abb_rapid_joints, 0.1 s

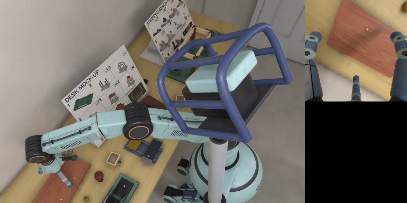R joints -40 50 47 -13 78 -52, 505 397 86, 4 -12 -99, -9 99 -13, 142, tips 0 -82 146, 71 41 147, -71 41 147. Torso joints 226. Base. Camera -38 613 1167, 27 -53 -80, -89 -46 1
MoveAbsJ [-40.4,50.2,47.1,-13.4,78.4,-52.0], vmax, fine, tool0;
g_MoveTo 142.1;
Set_thumb [0.0,-81.7,146.4];
Set_index [70.8,40.9,146.6];
Set_middle [-71.0,41.0,146.6];
Set_torso [226.3];
Set_base [0.0,0.0,0.0];

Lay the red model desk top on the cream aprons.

MoveAbsJ [-40.5,52.6,43.6,-12.9,80.9,-52.3], vmax, fine, tool0;
g_MoveTo 141.6;
Set_index [71.4,41.1,146.8];
Set_middle [-70.8,41.1,147.3];
Set_base [-0.1,-0.2,0.0];
